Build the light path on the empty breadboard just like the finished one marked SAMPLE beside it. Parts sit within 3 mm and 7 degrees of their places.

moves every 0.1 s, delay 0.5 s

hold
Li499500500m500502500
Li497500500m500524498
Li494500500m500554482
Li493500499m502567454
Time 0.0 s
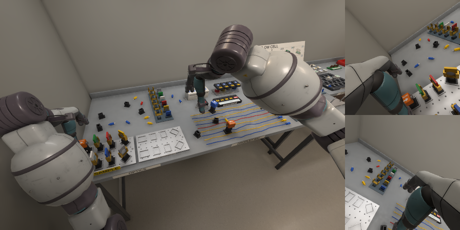C543 R520584365501600500474500596119t521486652i530630654m506630655e627582313 L402609339500600500526500404119t521513652i530370654m506370654e445644261 E485543

Lm503550448
Lm502522462
hold
Lm500502492
Lm500500494
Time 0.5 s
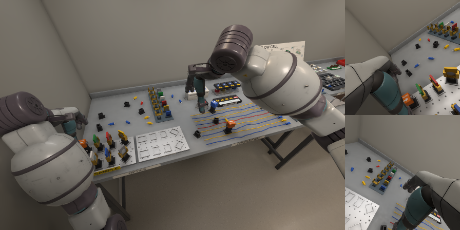C543 R520584365501600500474500596119t521486652i530630654m506630655e627582313 L402609339500600500526500404103t521514652i526371653m505410645e445644260 E485543

hold
B500498500
B501495499
B501492498
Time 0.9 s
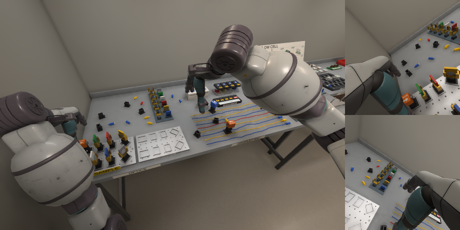C543 R520584365501600500474500596119t521486652i530630654m506630655e627582313 L402609339500600500526500404083t521514652i522375654m508445598e445644261 E485543

B501489498
B501487498
B502485497
B502482496
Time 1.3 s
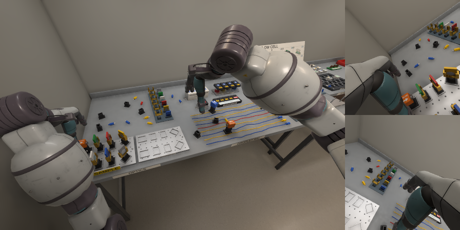C543 R520584365501600500474500596119t521486652i530630654m506630655e627582313 L402609339500600500526500404083t521514652i522375654m508445593e445644261 E485543

B502480496
B503478496
B503476495
B503474495
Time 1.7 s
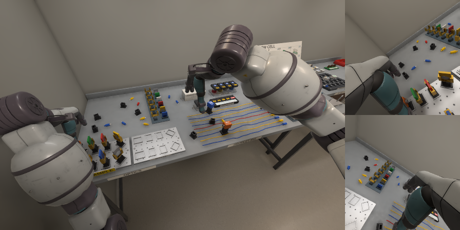C543 R520584365501600500474500596119t521486652i530630654m506630655e626582313 L402609339500600500526500404083t521514652i522375654m508445593e444644260 E485543

B503472495
B504470494
B504468494
B504466493
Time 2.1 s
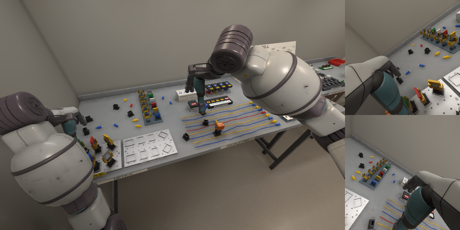C543 R520584365501600500474500596119t521486652i530630654m506630655e627582313 L402609339500600500526500404083t521514652i522375654m508445593e445644261 E485543

B504465493
B504464493
B504463493
B504461493
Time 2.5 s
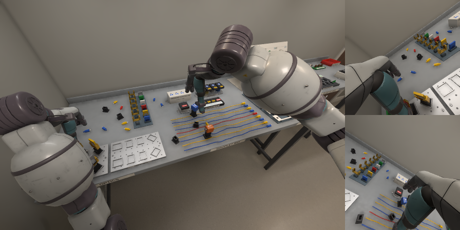C543 R520584365501600500474500596119t521486652i530630654m506630655e625582313 L402609339500600500526500404083t521514652i522375654m508445593e443644260 E485543

B504460492
B504460492
B505460492
B505459492
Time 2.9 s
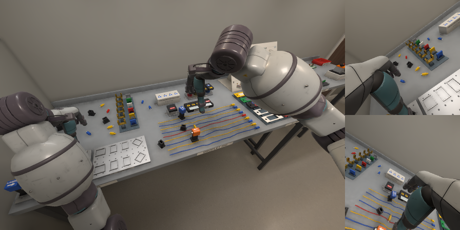C543 R520584365501600500474500596119t521486652i530630654m506630655e624582313 L402609339500600500526500404083t521514652i522375654m508445593e443644260 E485543

B505459492
B504459492
B504459492
B505459492
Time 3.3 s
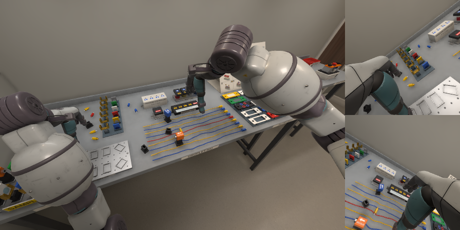C543 R520584365500600500474500596119t521486652i530630654m506630655e624582313 L402609339500600500526500404083t521514652i522375654m508445593e442644259 E485543

B505459492
B505460492
B504460492
B504461493
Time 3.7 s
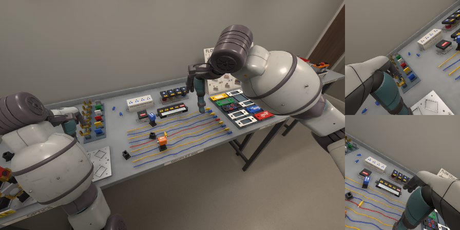C543 R520584365501600500474500596119t521486652i530630654m506630655e624582312 L402609338500600500526500404083t521514652i522375654m508445593e443644259 E485543

B504463493
B504464493
B504465493
B504466494
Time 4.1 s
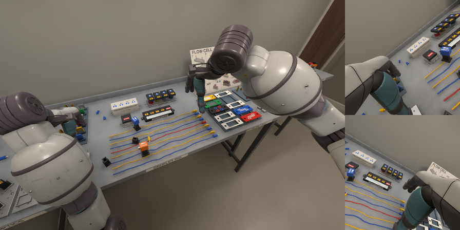C543 R520584365500600500474500596119t521486652i530630654m506630655e624582312 L402609338500600500526500404083t521514652i522375654m508445593e443644259 E485543

B504468494
B503470494
B503472494
B503474495
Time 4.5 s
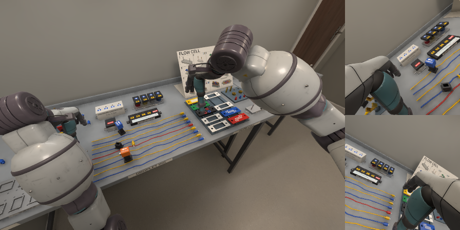C543 R520584365500600500474500596119t521486652i530630654m506630655e625582313 L402609339500600500526500404083t521514652i522375654m508445593e443644260 E485543

B503476495
B503478496
B502480496
B502482497
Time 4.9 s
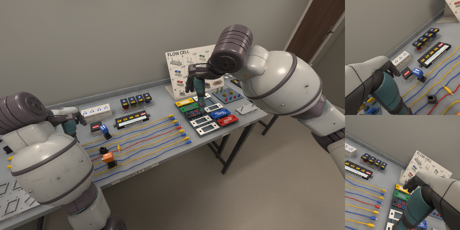C543 R520584365500600500474500596119t521486652i530630654m506630655e625582313 L402609338500600500526500404083t521514652i522375654m508445593e443644260 E485543

B502484497
B502487497
B501490498
B501492499
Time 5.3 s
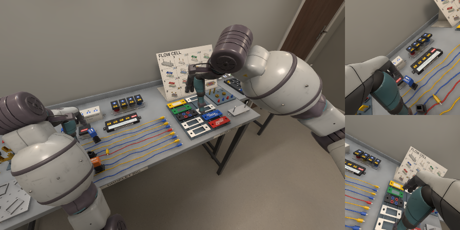C543 R520584365500600500474500596119t521486652i530630654m506630655e625582313 L402609339500600500526500404083t521514652i522375654m508445593e443644260 E485543

B500495499
B500497499
hold
hold
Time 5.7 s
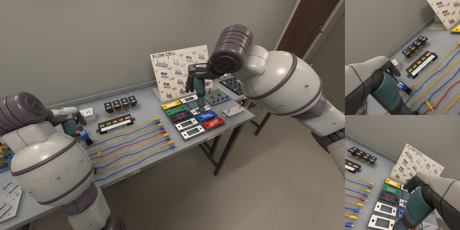C543 R520584365500600500474500596119t521486652i530630654m506630655e626582313 L402609339500600500526500404083t521514652i522375654m508445593e444644260 E485543

hold
E509499
E533498
E567496
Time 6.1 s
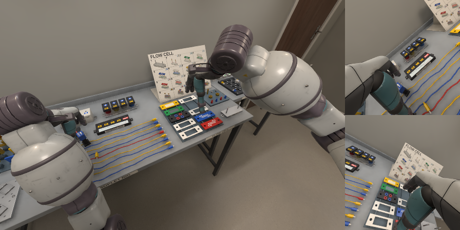C543 R520584365500600500474500596119t521486652i530630654m506630655e626582313 L402609339500600500526500404083t521514652i522375654m508445593e445644260 E485543

E601494
E625493
E634492
E627493
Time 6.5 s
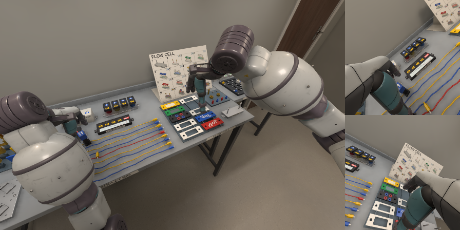C543 R522584365501600500475500597119t521486652i530630654m506630655e628582311 L404609340500600500525500403083t521514652i522375654m508445593e445644261 E486543

E605494
E570496
hold
hold
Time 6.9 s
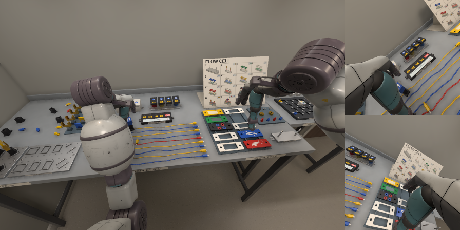C542 R574584343500600500516500599119t521486652i530630654m506630655e649582251 L456609368500600500484500401083t521514652i522375654m508445593e462645279 E510542

hold
hold
hold
hold
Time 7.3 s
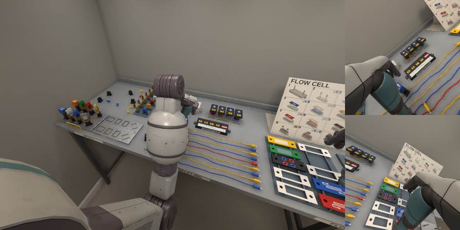C540 R614585300500600499556500583119t521486652i530630654m506630655e644583186 L517610372500600500444500417083t521514652i522375654m508445593e486645289 E534540

hold
Le490502505
Le476504513
Le467504517
Le465503518
Le465501519
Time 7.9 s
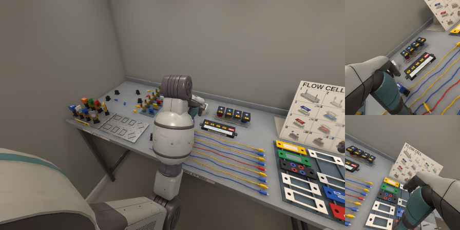C540 R616585297500600499558500581119t521486652i530630654m506630655e643583181 L522610371500600500442500419083t521514652i522375654m508445593e488646289 E536540

Le466500519
Le466498518
Le466497518
Le466495519
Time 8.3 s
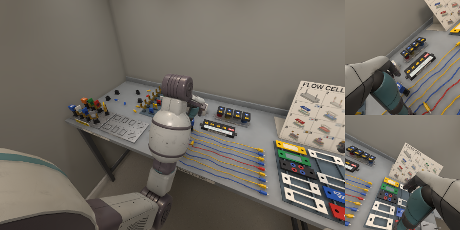C540 R616585297500600499558500581119t521486652i530630654m506630655e643583181 L522610371499600500442500419083t521514652i522375654m508445593e479647294 E536540

Le466494519
Le466491519
Le466490519
Le466488519
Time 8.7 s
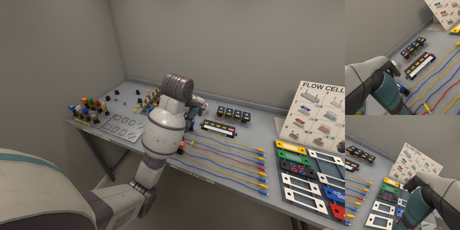C540 R616585297500600500558500581119t521486652i530630654m506630655e643583181 L522610371499600501442500419083t521514652i522375654m508445593e465647302 E536540

Le467487519
L499500500e468485519
Le468484518
Le469481518
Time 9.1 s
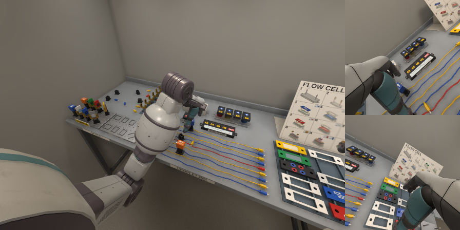C540 R616585297500600500558500581119t521486652i530630654m506630655e643583181 L522610371499600501442500419083t521514652i522375654m508445593e450644310 E536540

Le469479519
Le470478519
Le472477518
L499499500t500499500i499502500e473476516
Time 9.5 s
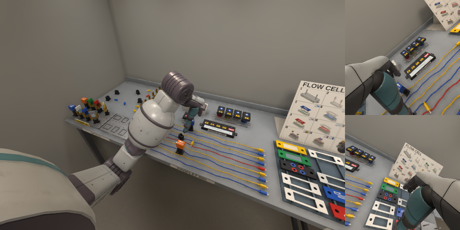C540 R616585297500600499558500581119t521486652i530630654m506630655e643583181 L522610371499600501442500419083t521514652i522375654m508445593e436638318 E536540

L494499500499502499500t500496501i499505500e476482509
L487497500499506499500t500492501i500507500
L474497499500512500500t500490501i500506499
L461497499500517500500t500489500i500506498
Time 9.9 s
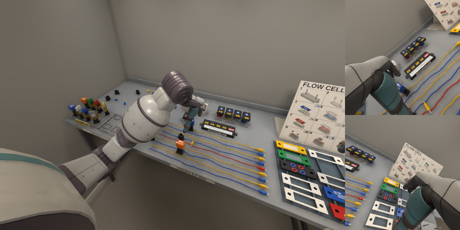C540 R616585297500600499558500581119t521486652i530630654m506630655e643583181 L522610371499600501442500419083t521514652i522375654m508445593e423629327 E536540

L450498499499521499500t500489500i500506499
L445499499499523499500t500489500i500508500
L444501499500524500500t500489500i500510500e442484472
L445504499500524500500t500489500i500511500e451488469
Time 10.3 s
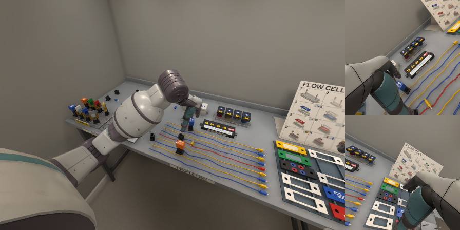C540 R616585297500600499558500581119t521486652i530630654m506630655e643583181 L518609371500600500437500422073t522508653i521383656m508445593e412622331 E536540

L447511499499523500500t500489500i500511500e459493467
L450518499499522500500t500489500i500511500e468498467
L460528499499518500500t500490500i501511500
L471535499499512501500t500491500i501511500
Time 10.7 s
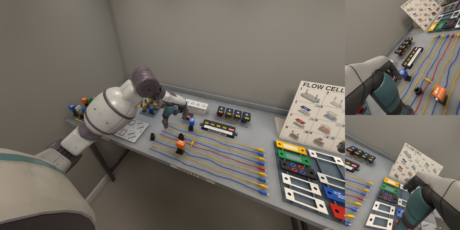C540 R616585297500600500558500581119t521486652i530630654m506630655e643583181 L500608370500600500419500442057t522496653i522391655m508445593e389615324 E536540

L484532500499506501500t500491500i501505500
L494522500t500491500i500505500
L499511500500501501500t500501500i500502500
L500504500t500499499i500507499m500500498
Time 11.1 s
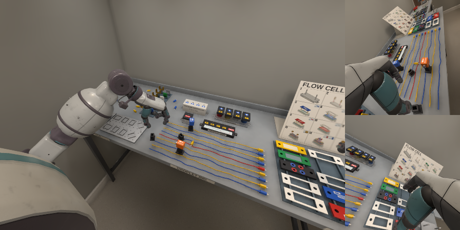C540 R616585297500600500558500581119t521486652i530630654m506630655e643583181 L476614370501600501403501476035t522481653i522406655m508445593e371612310 E536540

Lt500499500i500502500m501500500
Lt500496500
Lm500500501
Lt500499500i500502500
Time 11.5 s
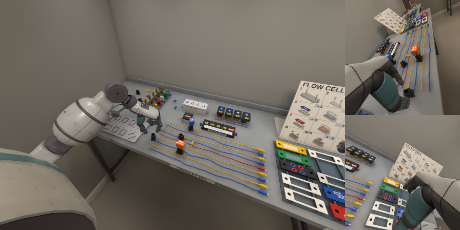C540 R616585297500600499558500581119t521486652i530630654m506630655e643583181 L470625369501600500401501484020t522471653i523414655m508445593e367616301 E536540

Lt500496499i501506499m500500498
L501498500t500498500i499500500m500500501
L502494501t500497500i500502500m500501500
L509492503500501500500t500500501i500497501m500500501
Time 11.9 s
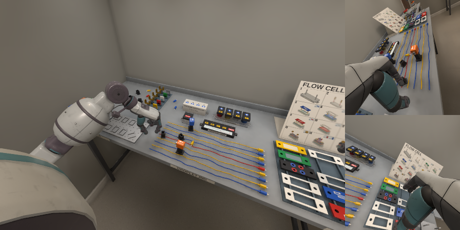C540 R616585297500600499558500581119t521486652i530630654m506630655e643583181 L470625370500600500401500484018t522470653i523417655m509445593e367616301 E536540

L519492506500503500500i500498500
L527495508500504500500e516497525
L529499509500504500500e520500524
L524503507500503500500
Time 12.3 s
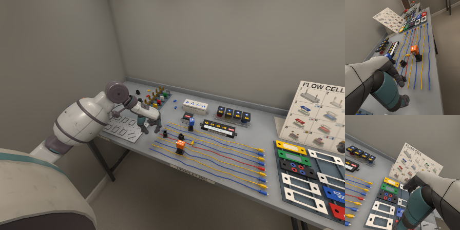C540 R616585297500600499558500581119t521486652i530630654m506630655e643583181 L471625370500600500401500484014t522467653i523419654m509446592e367615301 E536540

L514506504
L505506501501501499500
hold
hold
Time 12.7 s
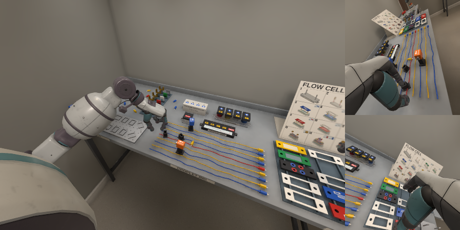C540 R616585297500600499558500581119t521486652i530630654m506630655e643583181 L479622372499600500401499488015t522467654i523417655m509446593e371613309 E536540

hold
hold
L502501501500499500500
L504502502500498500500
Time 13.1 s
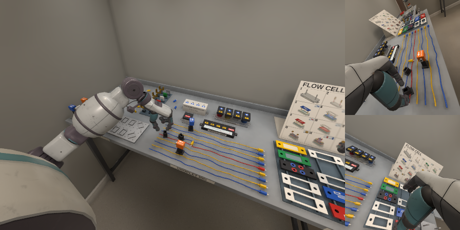C540 R616585297500600499558500581119t521486652i530630654m506630655e643583181 L484624374500600501400500491015t522467654i523417655m509446593e376614314 E536540

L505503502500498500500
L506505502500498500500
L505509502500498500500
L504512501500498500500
